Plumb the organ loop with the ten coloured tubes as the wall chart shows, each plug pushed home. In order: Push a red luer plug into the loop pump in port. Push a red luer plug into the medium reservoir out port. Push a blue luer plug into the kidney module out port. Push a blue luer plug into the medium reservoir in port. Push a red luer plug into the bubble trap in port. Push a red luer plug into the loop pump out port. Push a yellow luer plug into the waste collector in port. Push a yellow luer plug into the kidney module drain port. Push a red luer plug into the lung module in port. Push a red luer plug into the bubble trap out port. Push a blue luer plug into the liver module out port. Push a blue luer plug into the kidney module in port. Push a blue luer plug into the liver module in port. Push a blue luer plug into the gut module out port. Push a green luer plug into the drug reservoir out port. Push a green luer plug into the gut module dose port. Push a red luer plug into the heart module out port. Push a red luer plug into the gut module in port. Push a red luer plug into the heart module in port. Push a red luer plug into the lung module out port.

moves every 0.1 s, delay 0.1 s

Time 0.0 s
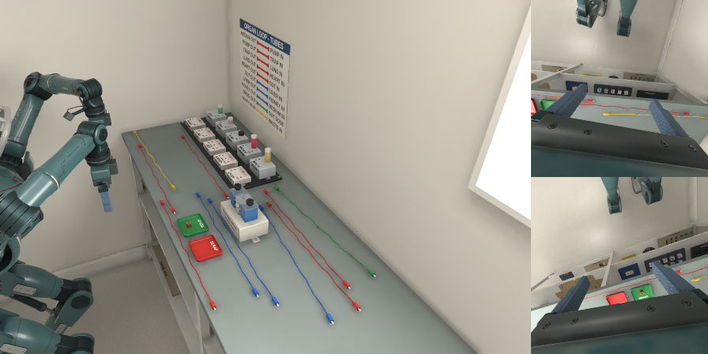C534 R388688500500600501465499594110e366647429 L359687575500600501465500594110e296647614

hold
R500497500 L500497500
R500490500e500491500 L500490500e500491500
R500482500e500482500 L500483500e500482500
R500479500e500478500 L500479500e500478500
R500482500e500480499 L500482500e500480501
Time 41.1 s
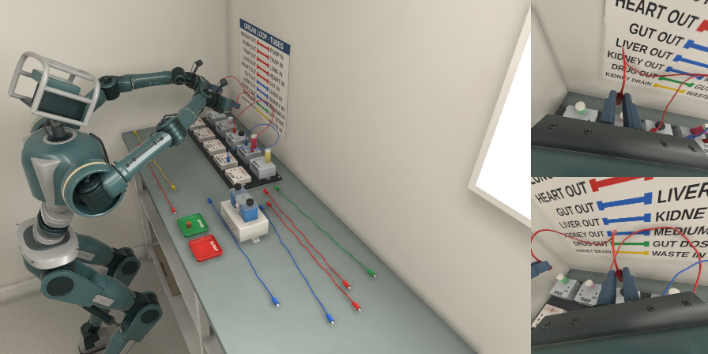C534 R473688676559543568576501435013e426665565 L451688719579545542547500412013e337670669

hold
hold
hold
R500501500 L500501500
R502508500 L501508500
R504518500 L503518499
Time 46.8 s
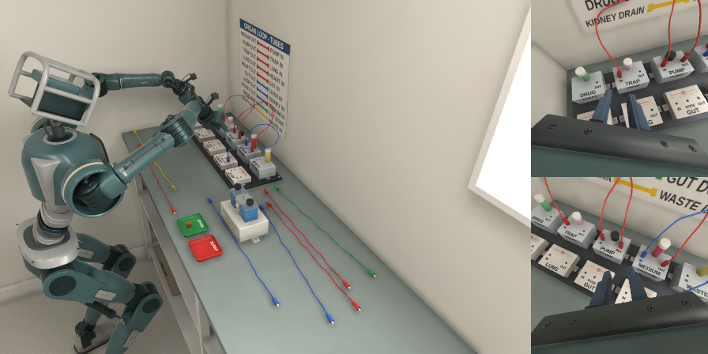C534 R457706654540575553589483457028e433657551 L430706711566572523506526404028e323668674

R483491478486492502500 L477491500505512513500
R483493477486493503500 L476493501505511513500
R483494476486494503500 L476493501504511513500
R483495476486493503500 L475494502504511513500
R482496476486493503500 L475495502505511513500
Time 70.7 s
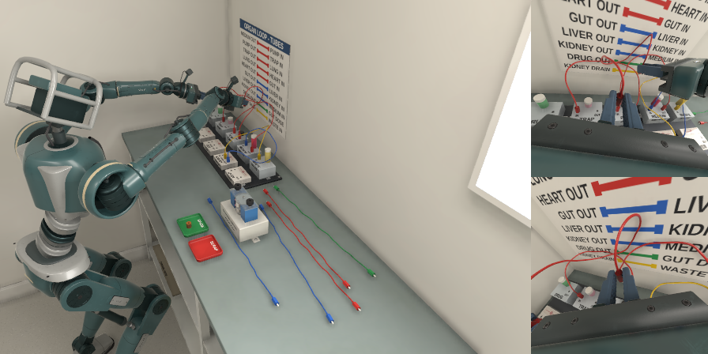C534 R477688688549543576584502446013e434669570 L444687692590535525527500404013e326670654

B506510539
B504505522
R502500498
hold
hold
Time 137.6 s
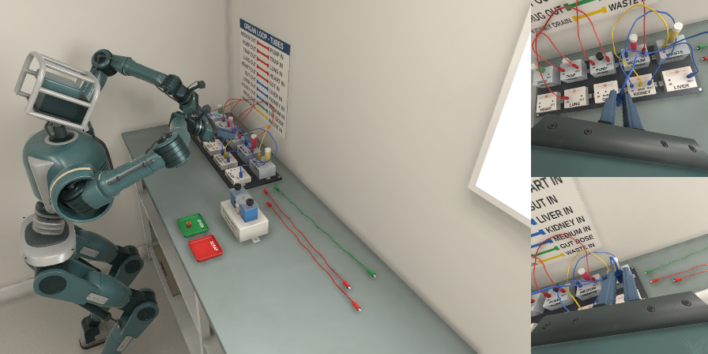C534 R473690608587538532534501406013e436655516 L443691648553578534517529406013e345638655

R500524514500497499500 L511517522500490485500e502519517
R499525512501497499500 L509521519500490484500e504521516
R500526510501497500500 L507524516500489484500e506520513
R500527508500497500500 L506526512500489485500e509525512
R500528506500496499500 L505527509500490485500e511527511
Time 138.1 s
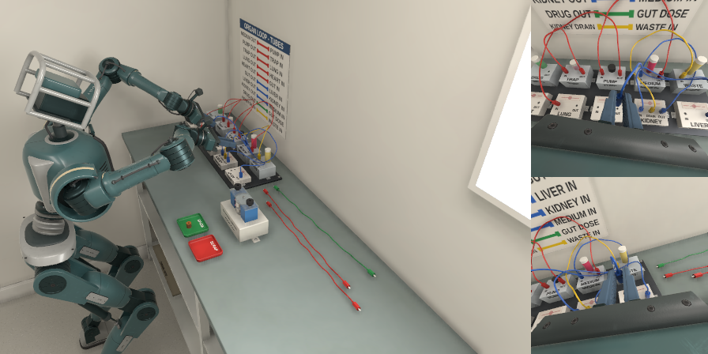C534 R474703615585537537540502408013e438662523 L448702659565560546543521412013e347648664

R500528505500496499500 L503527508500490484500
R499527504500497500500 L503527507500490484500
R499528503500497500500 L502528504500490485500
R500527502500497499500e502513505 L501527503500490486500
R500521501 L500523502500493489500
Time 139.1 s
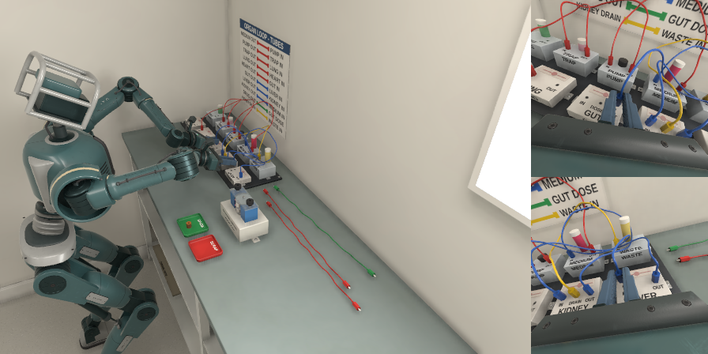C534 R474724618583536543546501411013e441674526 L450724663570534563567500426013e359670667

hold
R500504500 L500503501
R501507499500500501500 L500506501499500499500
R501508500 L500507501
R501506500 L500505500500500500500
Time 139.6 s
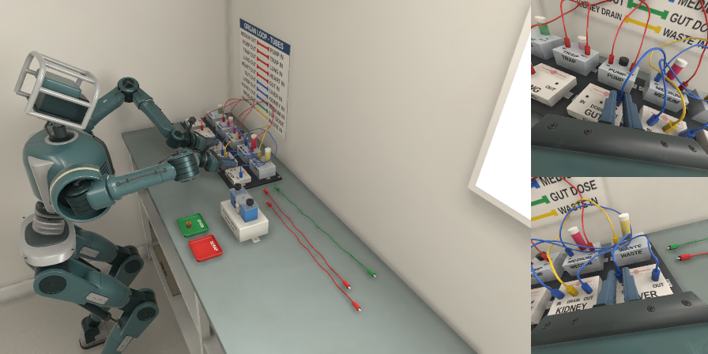C534 R474726617583536543546501411013e441675526 L450725663570534563567498426013e359670667

R500504500 L500503500
R500502500 L500502500
R500501500 L500502500
R500502500 L500503500
R500507499499500502500 L499507500499500502500
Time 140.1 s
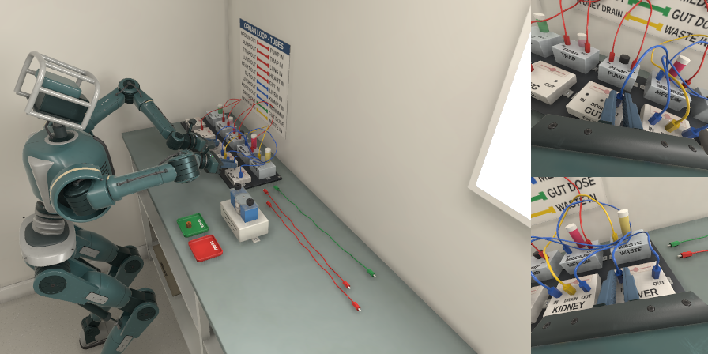C534 R474728617583536543546501411013e441677527 L450727663570534563567499426013e359672667

R499513499498500504500 L499513501497500504500
R499518499497500505500 L498518501496500505500
R498523498496500506500 L497524501496500506500e503505499
R498526498495499507500 L497528501496500507500e503505499
R498528498495499507500 L496531501495500508500e503506499
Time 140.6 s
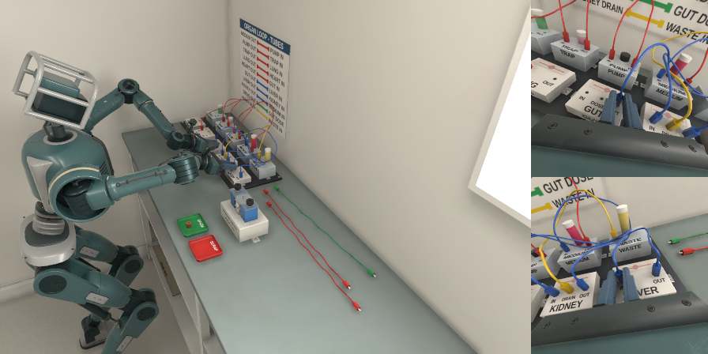C534 R474730618582538543546502411013e442678527 L450728663570536562567498426013e360672668

R498527498495500507500 L496531501e502507500
R498526498 L497528501
R498518498497500504500e499499502 L498518501498500505500
R499509499499500501500 L499509500500500502500
R499502500500500500500 L499503500500500500500
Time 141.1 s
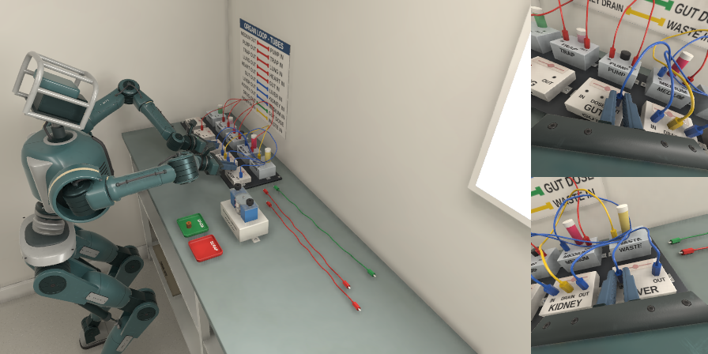C534 R474730617582537543546501411013e441678527 L450729663570535562567499426013e360673667

R499498500500500499500 L500498500501500499500
R500497500
L500497500
R500497500501500499500
hold
hold
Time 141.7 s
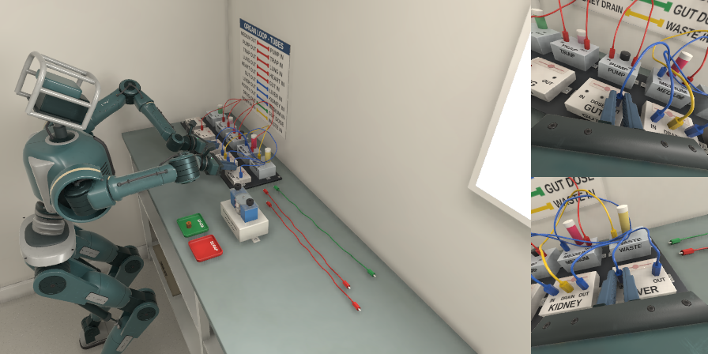C534 R474730617582536544546501411013e441678527 L450729663570535562567499426013e360673667

R500497500500500499510 L500497500500499499510
R500497500500500499508 L500497500500499499508
hold
hold
R497502499 L498502499
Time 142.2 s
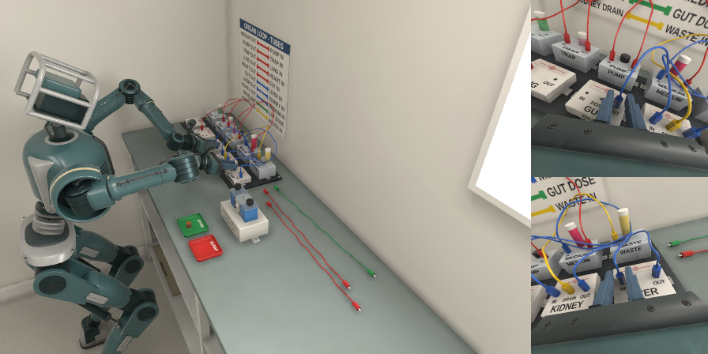C534 R474729618583536544546501411021e441677527 L450728663570534563567498426021e360672667

R488496494 L491497493
R480491489 L484492486500501501500e495491501
R477487488495496502500 L480487483499503505500e489483502
R479486489489492504507 L479484486498505511507e483478503
R483484488486491504500 L479481491498506514500
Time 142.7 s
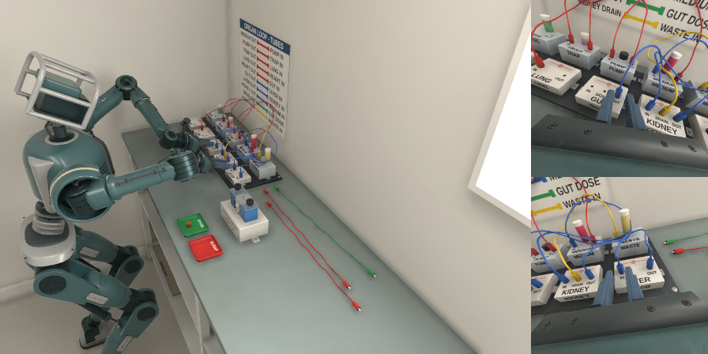C534 R465725613580540545550497414022e441673524 L443724657570539560565501424021e357668668

R486483487485490505500 L479479497498507514500
R489483486485490505500 L479480503497507515500
R489483485486490505500e492473478 L479481507497507515500
R490484482486490505500 L477484510497507514500
R490485480486490505500 L476486512497507514500
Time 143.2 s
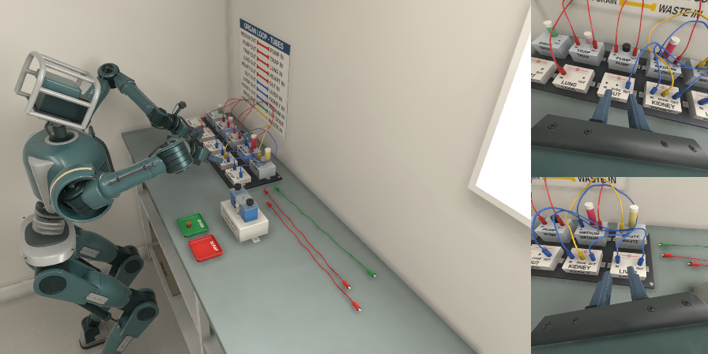C534 R458715605567558546567480428028e439659513 L431713658563560549552514416028e341657672

R491486479486490505500 L476488514497507515500
R492488478485490504500 L476489515498507515500e472505509
R492490476485490504500 L475490516498507515500e475508508
R492491475486490505500 L474492517497507515500
R492491474486490505500 L475493518498507515500
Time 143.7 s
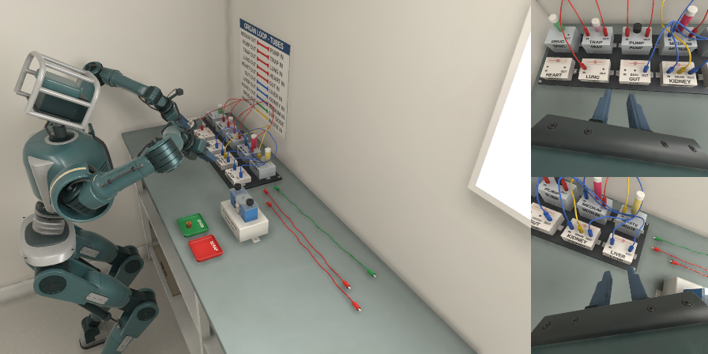C534 R453708593553575539581469449028e434650500 L417707666550578538535521409028e324657676

R492492474485490505500 L475494518498507515500
R493494474485490505500 L474495519497507515500
R493494473485490505500 L474496519497507515500
R493495472486490504500 L474496519498507514500
R493495472486490504500 L474496520498507514500
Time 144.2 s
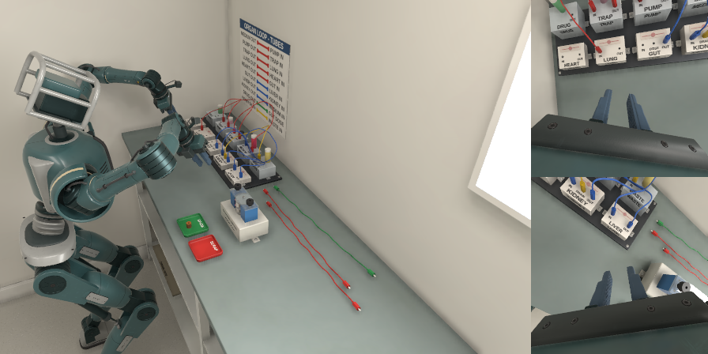C534 R449704578539588526591467475028e432648490 L403704675530592527516523404028e314660678

R493496472485490505500e495497490 L474497520498507515500e494499500
R494497472485490505500 L473498520498507515500e495498499
R494497471486490505500 L473498521498507515500
R494497471486490505500 L474498521498507515500
R494498471485490504500 L474499521498507515500
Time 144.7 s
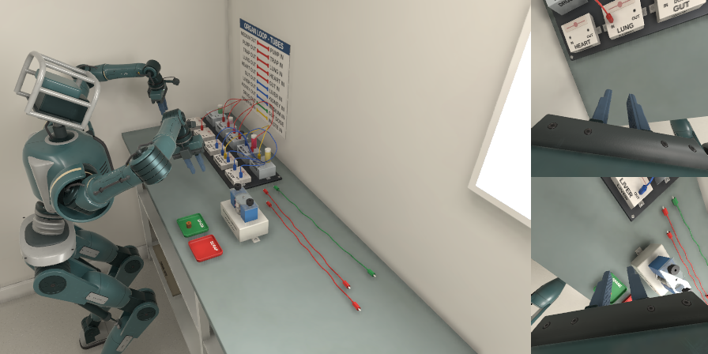C534 R445702562528596508596472502028e430648484 L388702686507598520497520402028e311661678

R495498471485490504500 L474499521498506515500
R495499470485491505500 L474499521498506515500
R495499470486491505500 L474499521498507515500
R495500470486490504500 L474500521497507514500
R495500470486490504500e496499493 L474500522497507514500e501498499
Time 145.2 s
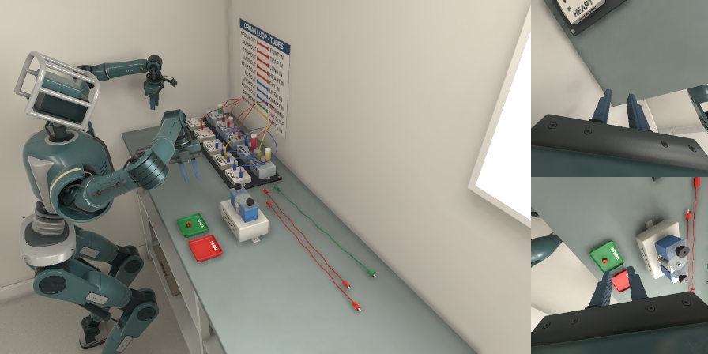C534 R442701546521597486595483527028e428648479 L373702698481597515479511403028e311662678

R495500470485490505500 L474501522498507515500
R495500472486491505500 L475500521498507514500
R497501478489493503500 L481501516498505511500e502495498
R498501484492495502500 L487501512499504508500e502492497
R499501492496497501500 L493499506
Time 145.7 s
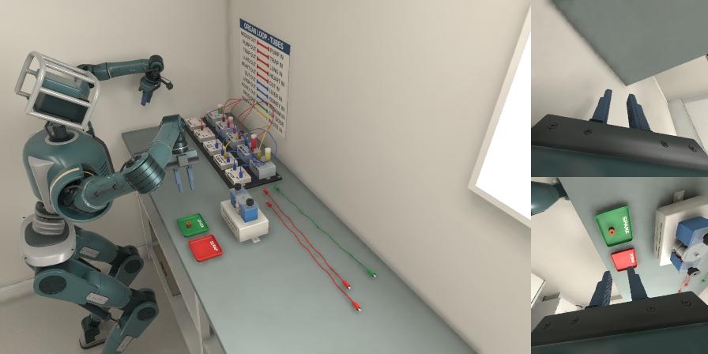C534 R440702532518592466590498544028e427649475 L361702708460591514467500406028e312661678

hold
hold
hold
R500500500
hold
B500498496
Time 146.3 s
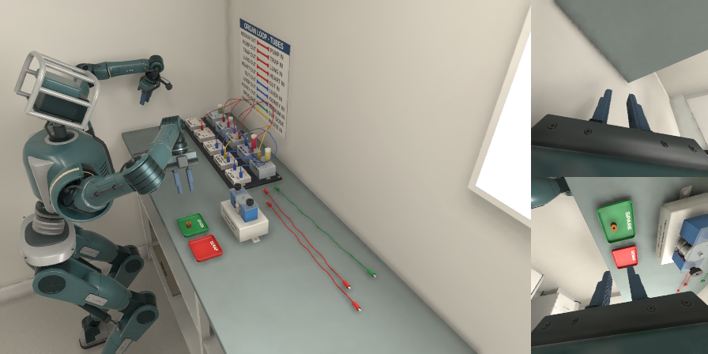C534 R440702530518592465589500546028e427649475 L360702709459590514466499406028e312660677

B501493483
B502486465
B502480450
B502477441
B502476437
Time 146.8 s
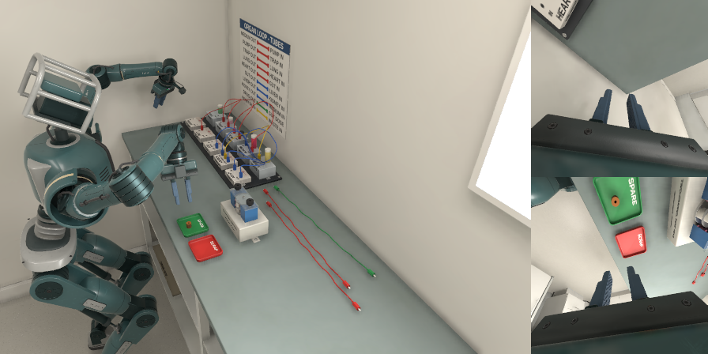C534 R441702512514592463594500535028e423649461 L382702699461590519455499411028e327660674

B502476440
B502480448
B502485462
L499501501500500500500 B501492479
B501497490
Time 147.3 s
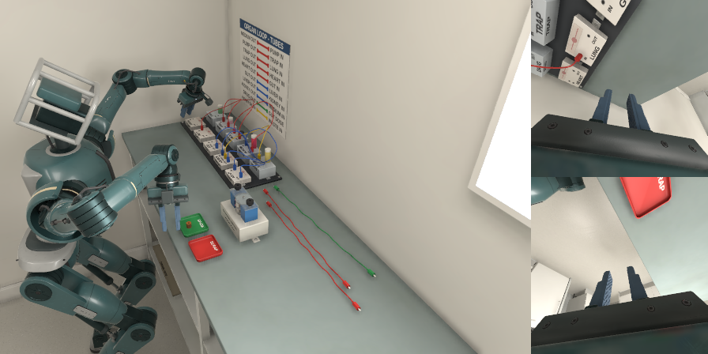C534 R437702482507592461599500517028e408649434 L415702677465590526439499421028e359660662

B502495484
B505489467
B508483451
B510479440
B510478436
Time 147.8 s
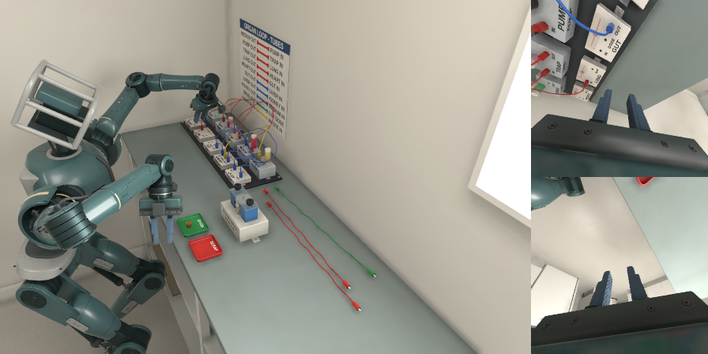C534 R434702466502592460600500505028e400649423 L435702661468590530430499429028e374660655

L500500500 B509479438
B508481446
B506486460
B504492476
B502497489
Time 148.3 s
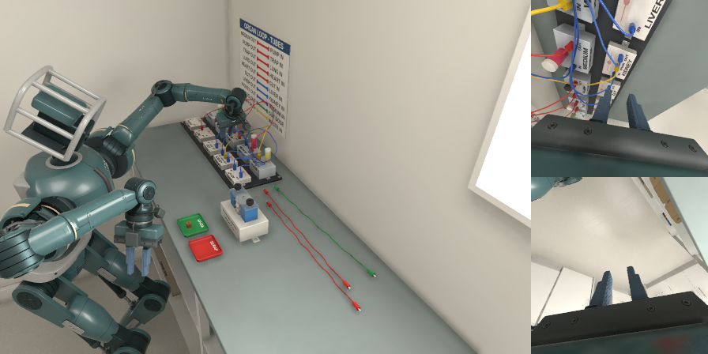C534 R424702439494592461599500485028e381649402 L464702630475590536417499444028e405660634

B504496487
B508492471
B512487454
B515484442
B517482437
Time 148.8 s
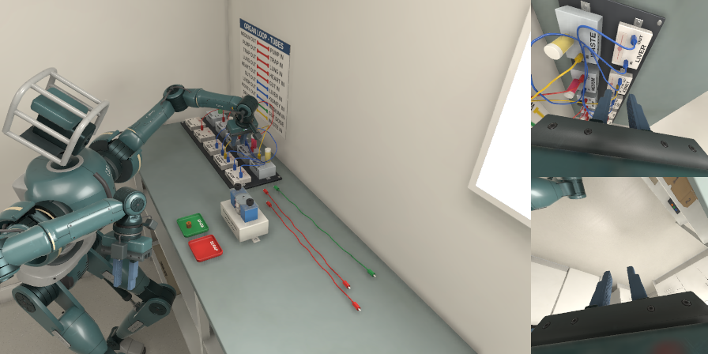C534 R418702426490592462597500474028e373649395 L479702612479590538411499454028e419660624

B517482438
B514484445
B511487456
B507492472
hold
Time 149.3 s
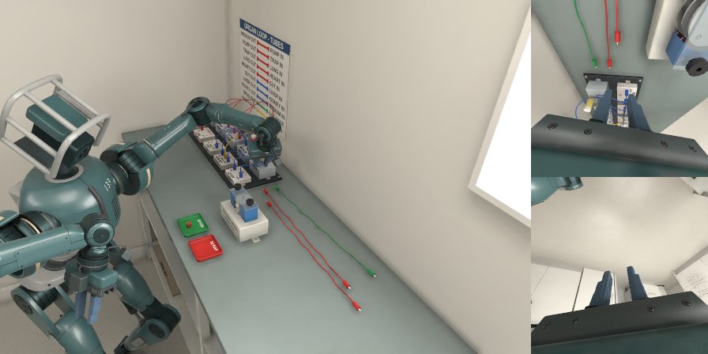C534 R403702403482592465589500455028e351649382 L501702573487590542404499473028e446660595

hold
hold
hold
hold
hold
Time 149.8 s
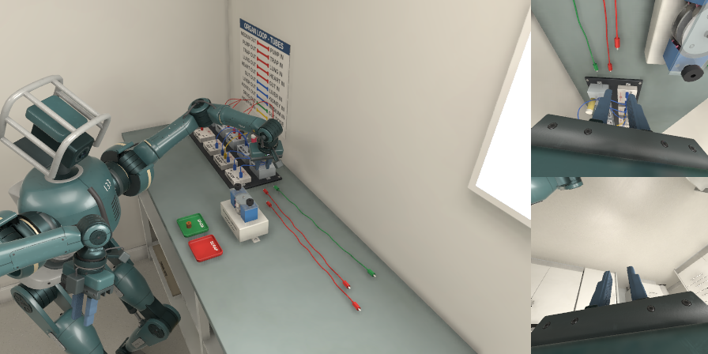C534 R402702403482592465589500454028e350649381 L501702572488590542404499473028e448660593

L501500502
L507501511500497500500
L514503522500494500500
L521509531501492500500
L524515536501491500500
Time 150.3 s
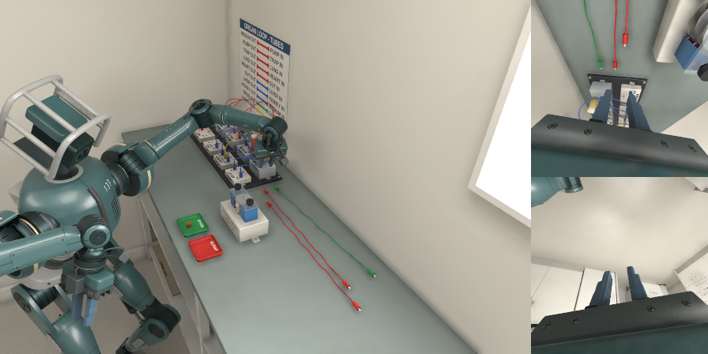C534 R402702403482592465589500454028e350649381 L505703578485590541405499468028e448661593

L523525535501490500500e512516494
L520533530501489499500e514522494
L514542522501489500500e511525495
L508545514501490500500e510522495
L504538507501494499500
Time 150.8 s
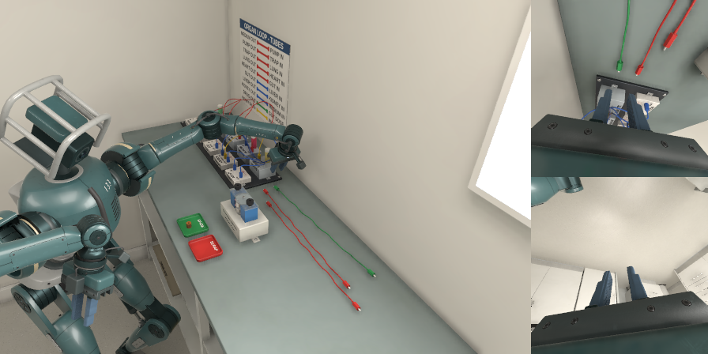C534 R402702403482592465589500454028e350649381 L515721594476589538414499449028e455670589

L501527501501497499500
L500514499
hold
hold
hold
L502510499
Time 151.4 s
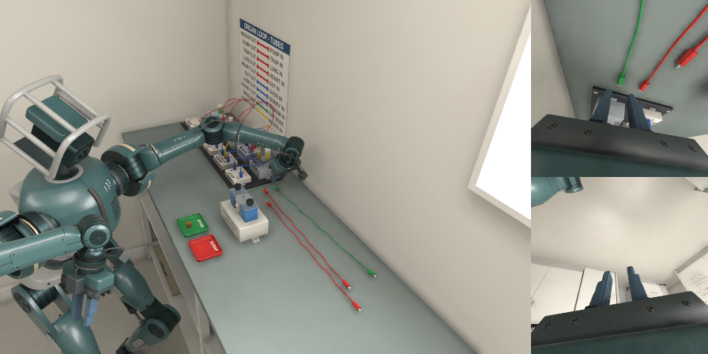C534 R402702403482592465589500454028e350649381 L516730595475589538416500445028e457675588

L503520498
L502522498
L500518499499501500500
L500515500
L500512500
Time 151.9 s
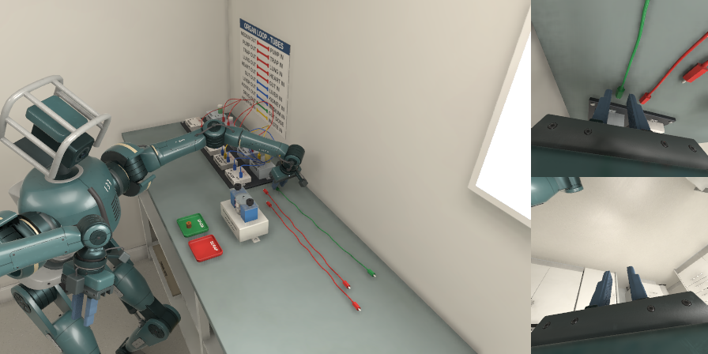C534 R402702403482592465589500454028e350649381 L517739594475589538416500446028e458678587

L500507500e501506501
hold
hold
hold
L500502500500500500472
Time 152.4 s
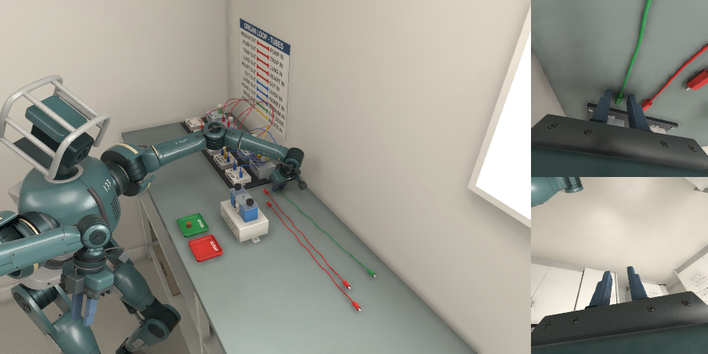C534 R402702403482592465589500454028e350649381 L517741594475589538416500446028e458680588

hold
hold
hold
hold
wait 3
L500490500499499497500
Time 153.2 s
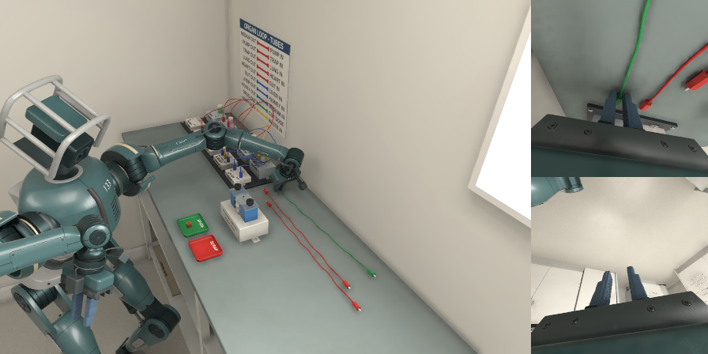C534 R402702403482592465589500454028e350649381 L517741594475589538416500446013e458680588

L500476500499499494500
L500461499498498489500
L499453498497497485500
L498449497496497483500
L498449497496498483500
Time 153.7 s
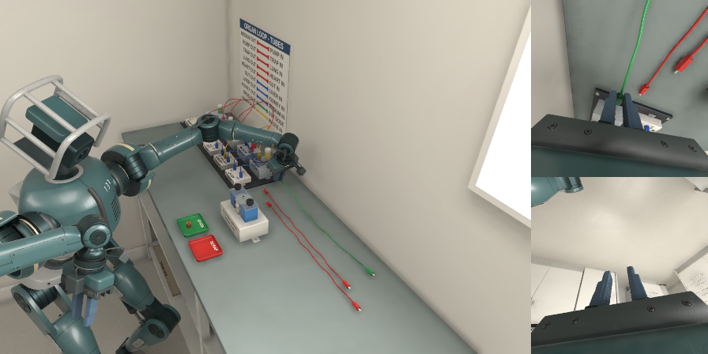C534 R402702403482592465589500454028e350649381 L517726594489593535418512443013e451676596

L498449496496498484500
L498449496496498484500
L497448496496498484500
L497448495495499485500
L497449494495499486500e492491504
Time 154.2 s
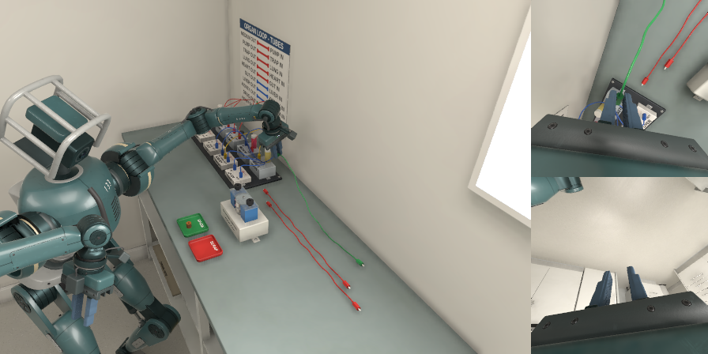C534 R402702403482592465589500454028e350649381 L515698592519594527428532439013e442674605

L496449494495500486500e494488502
L496448493495500487500
L496448492494500487500
L495448491494500488500
L495448490494500488500
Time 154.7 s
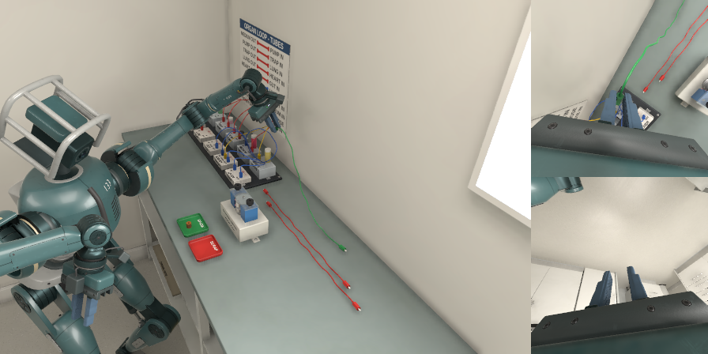C534 R402702403482592465589500454028e350649381 L513669588543589518438543434013e439668606

L495448488494500488500
L495449487494500489500e496477491
L494449486494500490500
L493449484493501490500
L493451481493501490500
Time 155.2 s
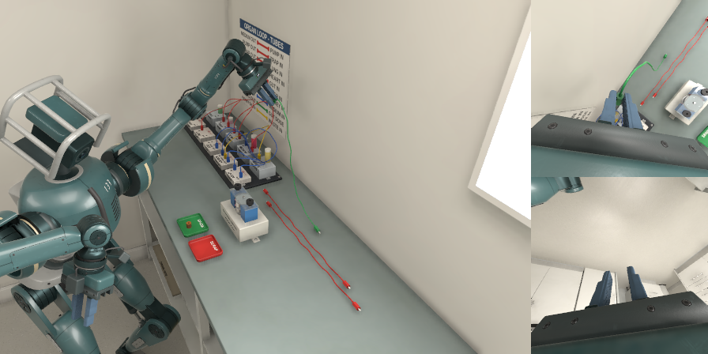C534 R402702403482592465589500454028e350649381 L510641582561579508448547429013e437657601

L493452479493501491500
L493453475493501492500
L493454472493500492500
L492457468492500492500
L492461464492500493500
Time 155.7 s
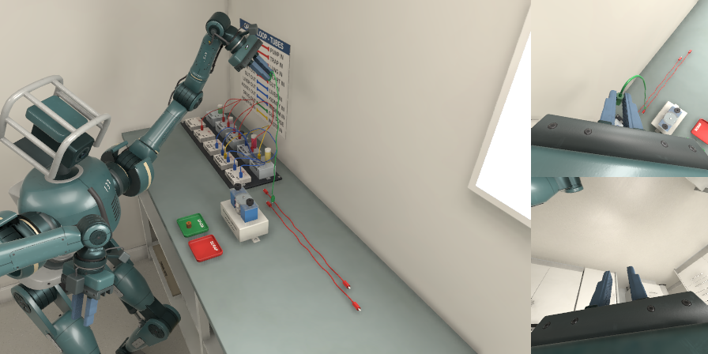C534 R402702403482592465589500454028e350649381 L506614569573568497454545423013e436643591

L492465460492500494500e493477475
L492469457492501495500
L492473455492501495500
L493478452491500495500
L494483450491500496500
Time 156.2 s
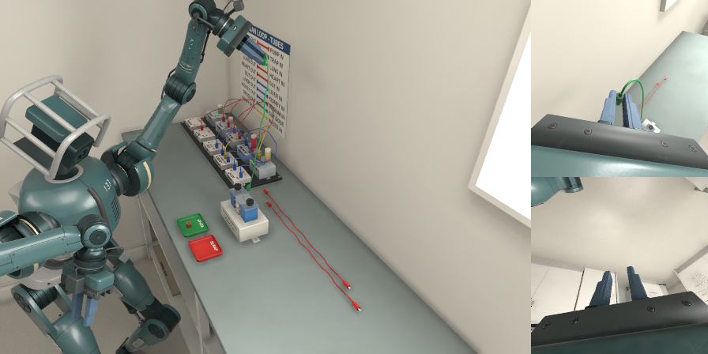C534 R402702403482592465589500454028e350649381 L501596547580559487458538417013e433631576

L494486449491500497500
L493489448491499497500
L493492448491499497500
L494494448490499498500
L495496448490499499500
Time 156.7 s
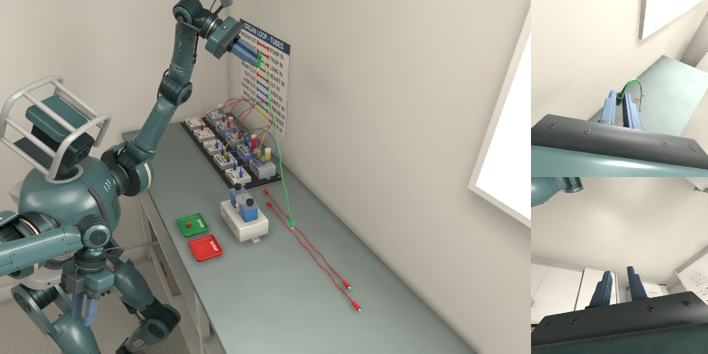C534 R402702403482592465589500454028e350649381 L498588519584551479462525411013e433626562

L495498451491499500500
L495500455491499500500
L496500460492499500500
L496500465493498500500
L496501469494498500500
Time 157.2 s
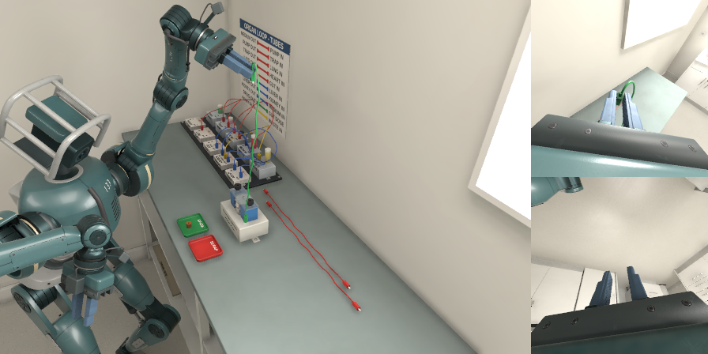C534 R402702403482592465589500454028e350649381 L495587493584546472464510407013e432624547

L497501473495499500500
L498501478496499501500
L499501483496499501500
L499501487
L499500491498500500500
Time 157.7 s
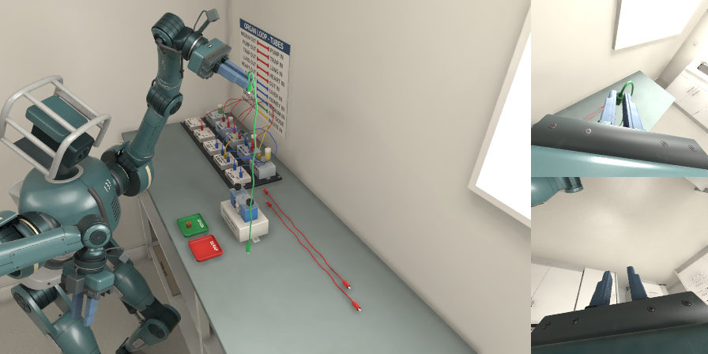C534 R402702403482592465589500454028e350649381 L494588479585544470467501406013e430624536

L499500495
hold
hold
hold
hold
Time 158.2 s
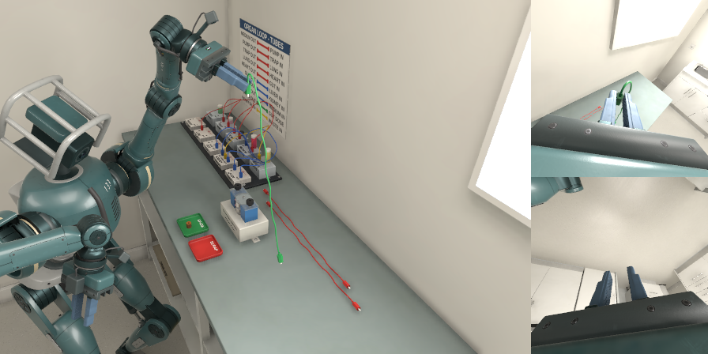C534 R402702403482592465589500454028e350649381 L494588476585544470467499406013e430624535

hold
hold
B498502505
B495505519
B490509536
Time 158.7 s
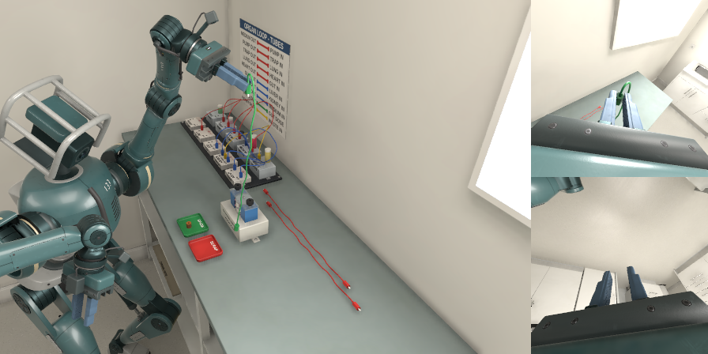C534 R403702403482592465589500455028e350649381 L494588477585544470467499405013e429624535

B485513551
L500499502 B482516560
B481517563
B482516560
B485513551
